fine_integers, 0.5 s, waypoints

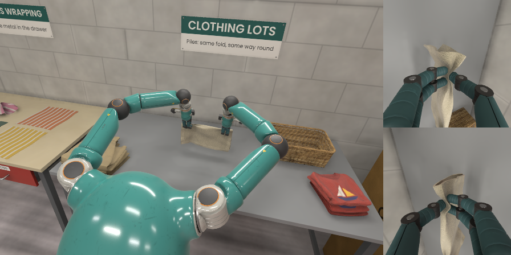R 672 -225 186, 43 4 -90, -90 0 -43, 0, tips 0 -10 145, 12 7 144, -12 5 146. L 674 -21 190, 44 -4 -90, 90 0 44, 1, tips 0 11 145, 12 -7 145, -12 -6 145. Base. Camera -377 -259 828, 84 18 -52, 23 -97 4
67234,-22479,18617,-19693,19479,-4014,0,0,-965,14472,1152,719,14403,-1151,523,14644,67439,-2135,18990,19594,19440,4079,55,0,1102,14545,1151,-677,14503,-1152,-648,14517,0,0,0

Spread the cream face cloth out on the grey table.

67205,-22496,18600,-19687,19483,-4022,0,0,1451,13073,1152,-627,13760,-1151,-1597,13530,67423,-2123,18974,19581,19436,4081,0,0,-1520,13020,1152,1053,13683,-1152,1043,13654,-4,7,0
